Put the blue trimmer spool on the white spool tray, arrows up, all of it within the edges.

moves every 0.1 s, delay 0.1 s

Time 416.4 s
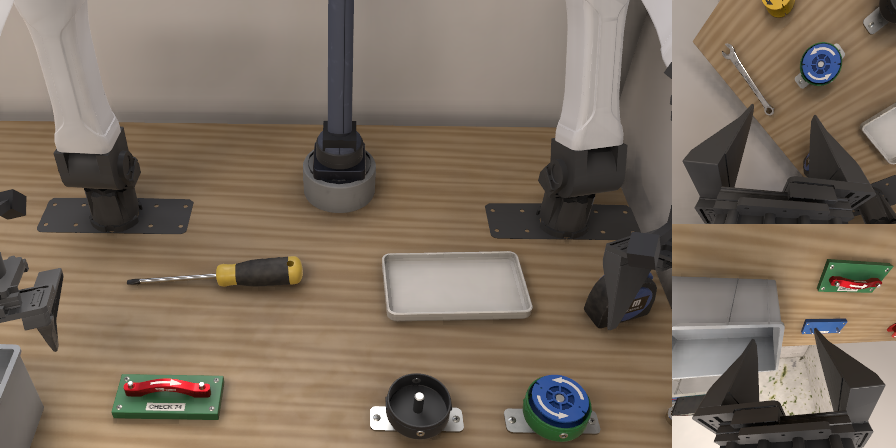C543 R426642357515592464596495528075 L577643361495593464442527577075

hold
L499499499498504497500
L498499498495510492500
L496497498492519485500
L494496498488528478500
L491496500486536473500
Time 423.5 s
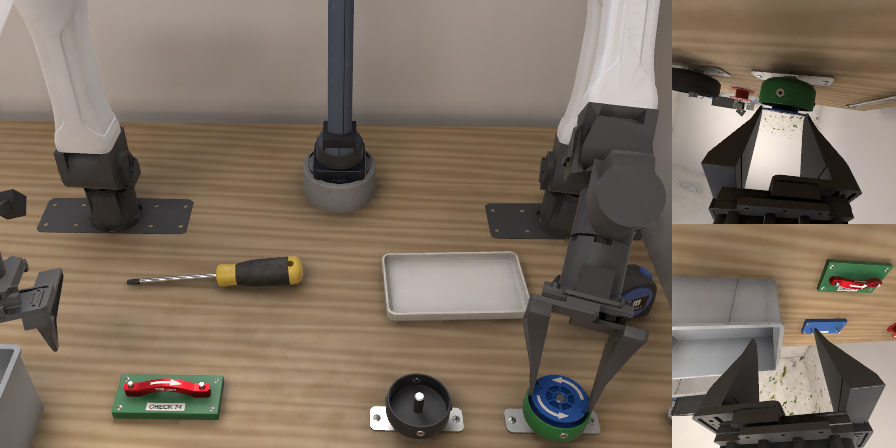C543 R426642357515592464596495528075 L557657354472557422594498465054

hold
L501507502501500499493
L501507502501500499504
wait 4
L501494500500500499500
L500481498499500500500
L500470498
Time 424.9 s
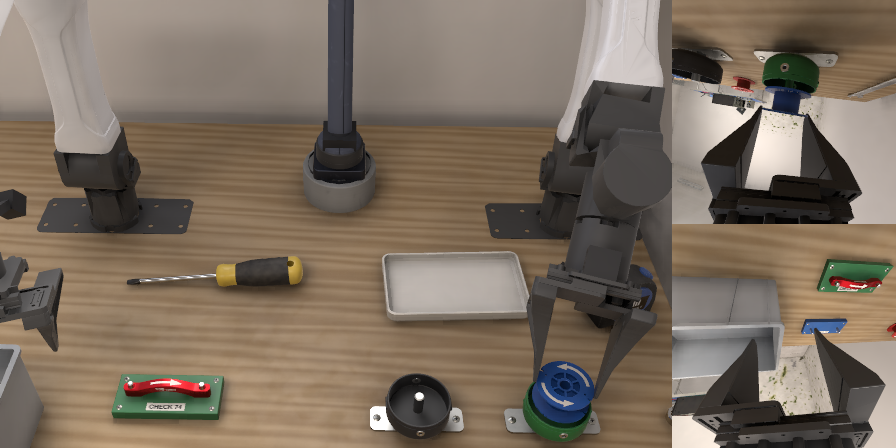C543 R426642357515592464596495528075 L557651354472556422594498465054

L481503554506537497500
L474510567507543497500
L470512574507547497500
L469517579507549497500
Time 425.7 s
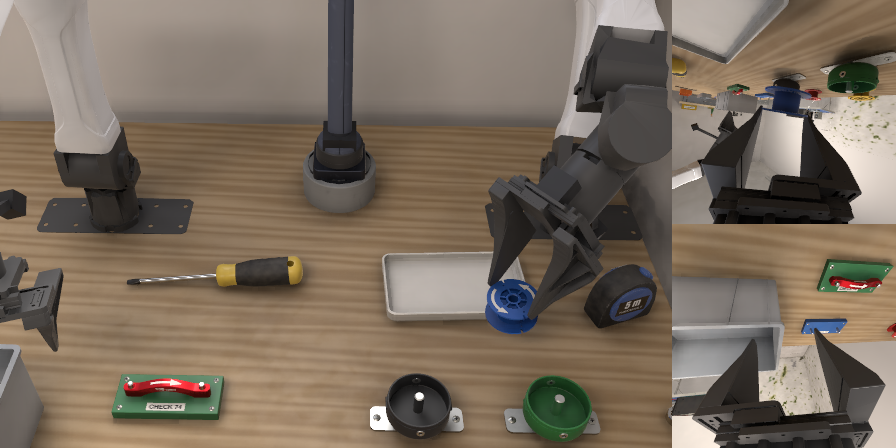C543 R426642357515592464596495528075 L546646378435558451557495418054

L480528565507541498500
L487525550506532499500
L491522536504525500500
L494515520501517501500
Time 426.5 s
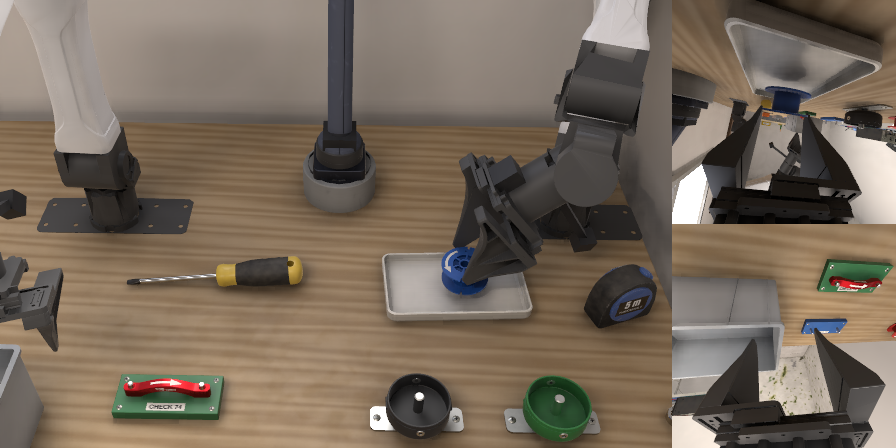C543 R426642357515592464596495528075 L538656401422562495506500400054

hold
L496504502498503505500
L495507503497503507500
L494510503497503508500
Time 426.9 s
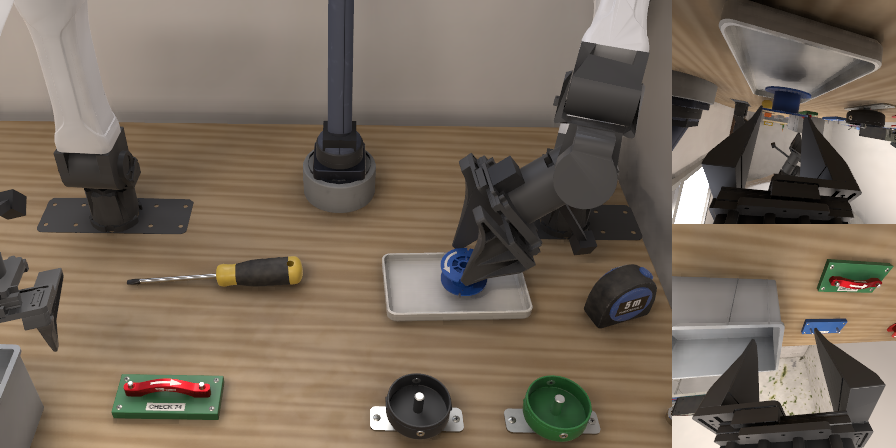C543 R426642357515592464596495528075 L537656401421562496503498400054

L494511503498503508500
L494508502499502508500
L494507501500500506500
L495506501501500505500
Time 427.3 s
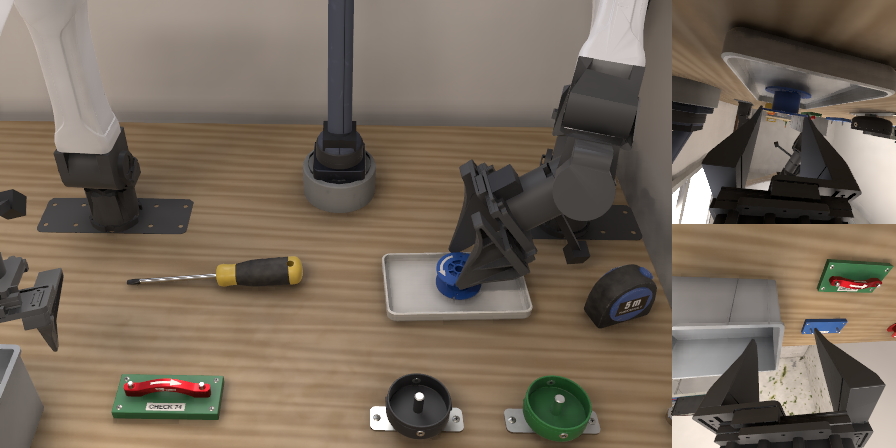C543 R426642357515592464596495528075 L537660403419558497502499400054

L496506501
L497505501
hold
L500505502
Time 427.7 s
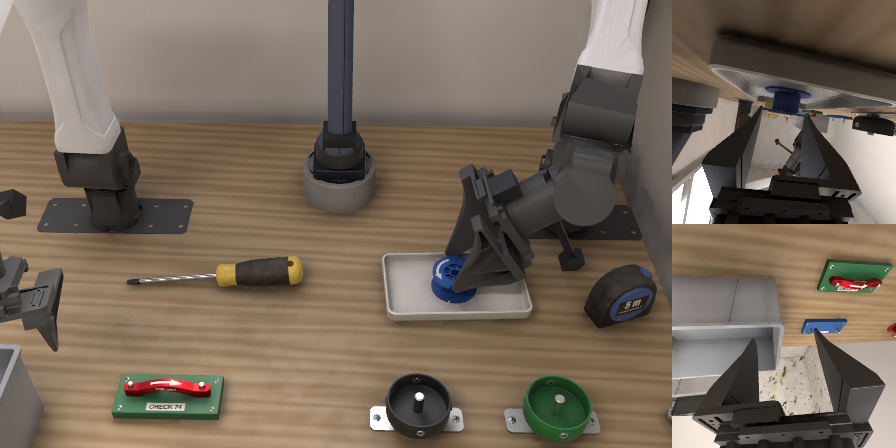C543 R426642357515592464596495528075 L536661403417555497502498400054

hold
hold
L501505503502499500521
hold
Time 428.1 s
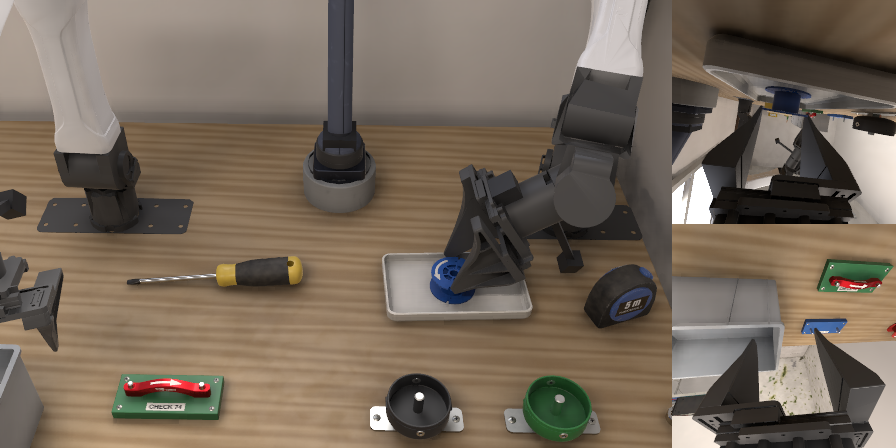C543 R426642357515592464596495528075 L535661402416554497502498400055

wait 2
L500500501
L499487499499501501500
L499472496497502502500
L504456494
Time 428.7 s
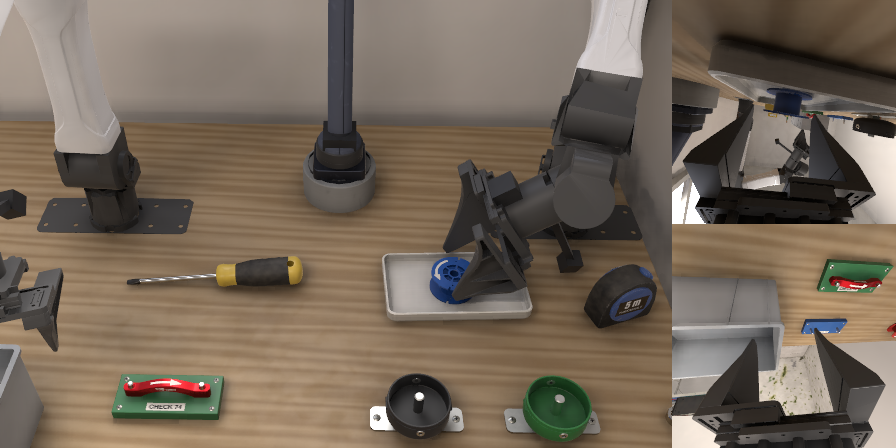C543 R426642357515592464596495528075 L535661403416555498502499400075

L511444490497502503500
L519444490
L525452495
L523465503505504501500
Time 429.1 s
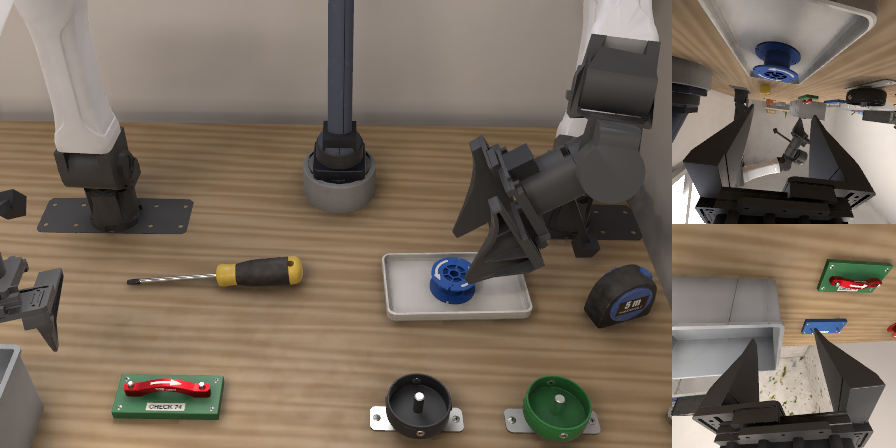C543 R426642357515592464596495528075 L538648397416553493504493400075

L518475508
L510483512
L504489511502505502500
hold
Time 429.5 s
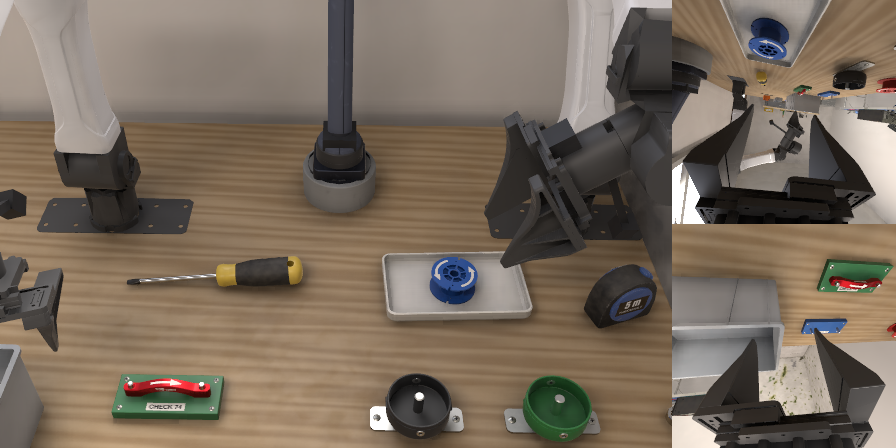C543 R426642357515592464596495528075 L545639395416554494504496400075

hold
hold
hold
hold
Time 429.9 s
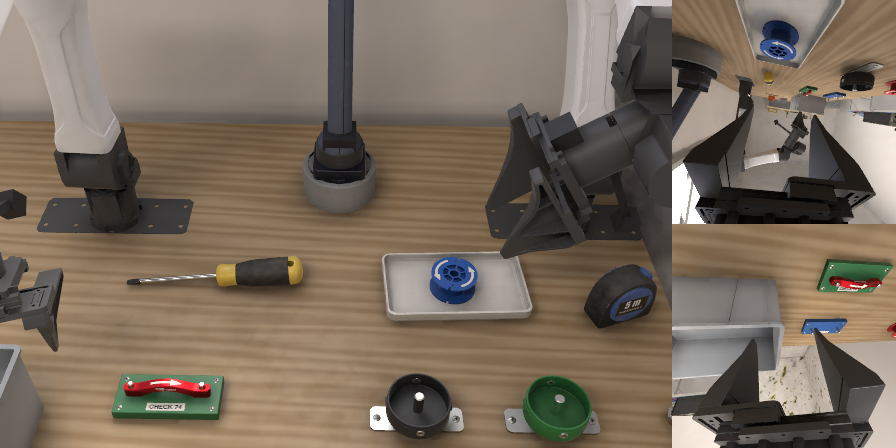C543 R426642357515592464596495528075 L545639398416554498501498400075

hold
hold
hold
hold
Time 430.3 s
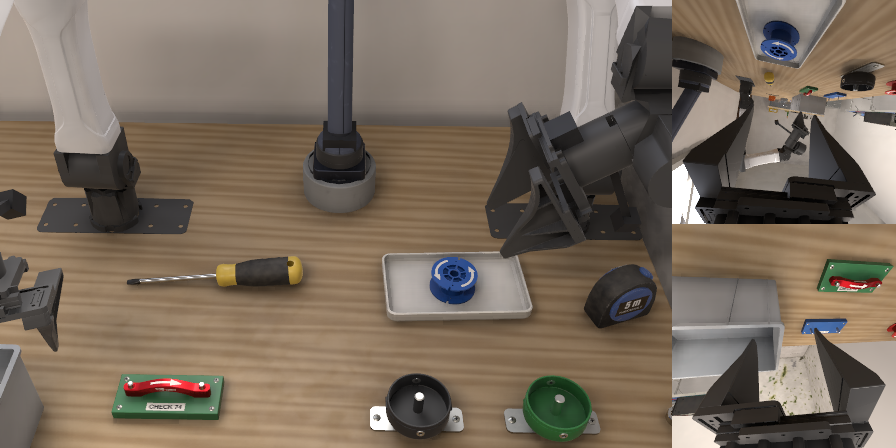C543 R426642357515592464596495528075 L545639398416554498501498400075

hold
hold
hold
hold
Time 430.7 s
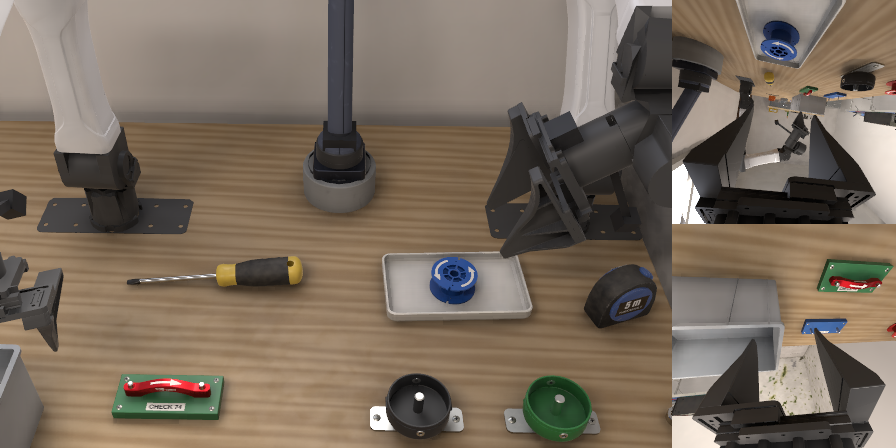C543 R426642357515592464596495528075 L545639398416554498501498400075

done
